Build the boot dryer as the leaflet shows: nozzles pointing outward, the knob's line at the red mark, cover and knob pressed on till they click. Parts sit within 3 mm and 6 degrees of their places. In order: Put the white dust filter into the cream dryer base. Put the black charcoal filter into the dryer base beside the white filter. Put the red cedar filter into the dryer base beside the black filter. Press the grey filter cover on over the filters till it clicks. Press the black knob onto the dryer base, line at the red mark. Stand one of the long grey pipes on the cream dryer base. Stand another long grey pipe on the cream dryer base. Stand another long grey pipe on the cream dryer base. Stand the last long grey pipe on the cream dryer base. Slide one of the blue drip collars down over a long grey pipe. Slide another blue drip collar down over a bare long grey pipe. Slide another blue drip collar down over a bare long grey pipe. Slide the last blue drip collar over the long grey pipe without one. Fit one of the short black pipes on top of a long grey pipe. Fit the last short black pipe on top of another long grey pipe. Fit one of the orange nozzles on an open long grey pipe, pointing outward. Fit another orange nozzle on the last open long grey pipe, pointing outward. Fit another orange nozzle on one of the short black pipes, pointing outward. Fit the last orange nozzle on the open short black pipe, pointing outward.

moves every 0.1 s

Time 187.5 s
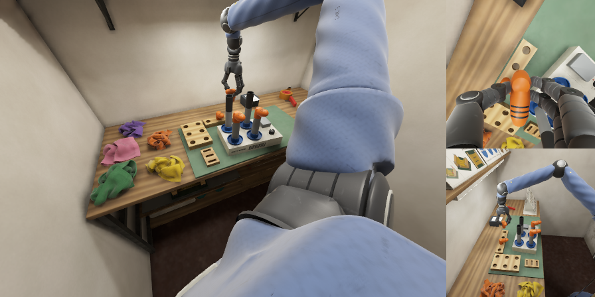C545 R515603476499600500581501441030t500474676i515527678m485525677e577487386 E454544

R506471491500539499500e501492495
R506472489499539499500e497485492
R505472488499539500500e496482490
R507473487499539500500e498482488
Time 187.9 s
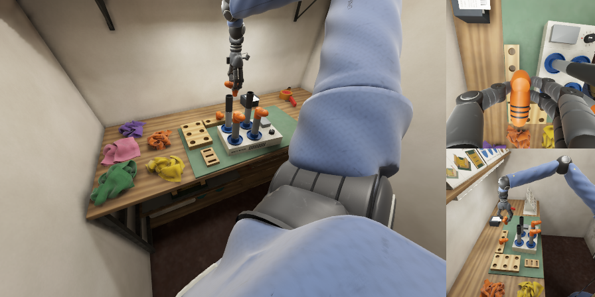C545 R518590472500600500528500404030t500474676i515527678m485525677e580481382 E454544

R509474486500539500500e501484488
R510475485500539500500e503484487
R511476483499539500500e506488489
R512476481499539500500e507488487
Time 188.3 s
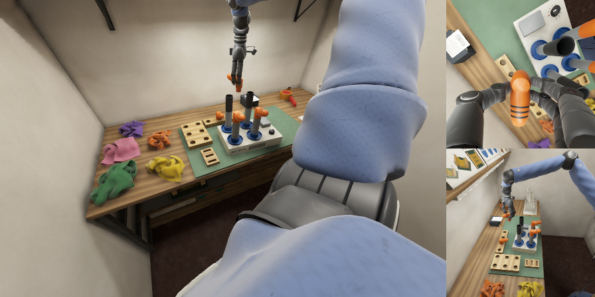C545 R521581467500600500478500402030t500474676i515527678m485525677e584474375 E454544

R513477480499539500500e507485484
R515477478499540500500e510486484
R515477476500539500500e512487483
R516478474500538500500e514489482
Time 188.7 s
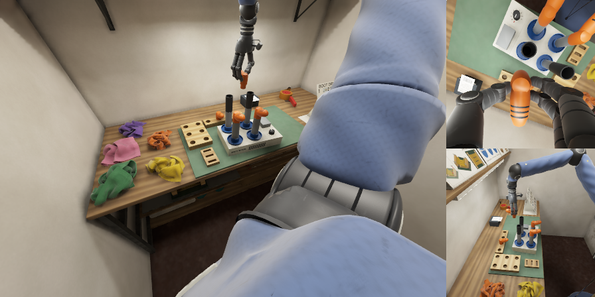C545 R528572457500600501424500435030t500474676i515527678m485525677e590467366 E454544

R517480473499536500500e514489481
R515490477499528500500e510491485
R510500483499519499500e508499493
R505503491499510499500e504504501
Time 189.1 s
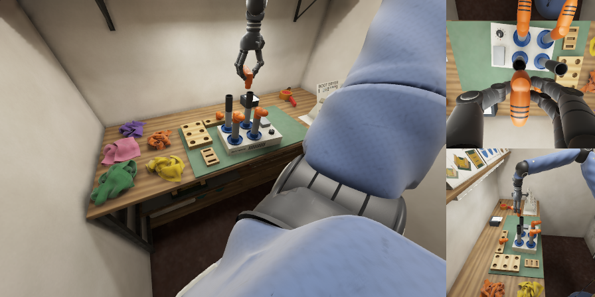C545 R533569450500600500405500468030t500474676i515527678m485525677e597464359 E454544

Re501504504
hold
R500498498
hold
hold
